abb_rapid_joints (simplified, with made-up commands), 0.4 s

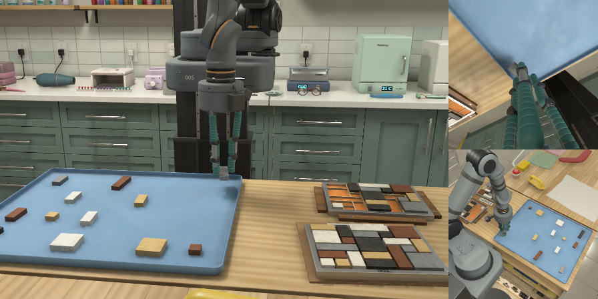R joints -79 93 39 131 -3 11 -26, 368 87 61, 1 0 -100, 17 -99 0, 31. Torso joints 863. Base. Camera 1324 215 406, -95 -12 -30, -12 99 0
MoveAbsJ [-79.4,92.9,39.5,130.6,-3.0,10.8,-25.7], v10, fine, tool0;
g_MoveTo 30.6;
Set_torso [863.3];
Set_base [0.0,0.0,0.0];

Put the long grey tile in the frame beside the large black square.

MoveAbsJ [-82.2,83.4,37.6,128.6,-5.3,15.3,-29.7], v200, fine, tool0;
g_MoveTo 0.0;
Set_base [0.0,0.1,0.0];
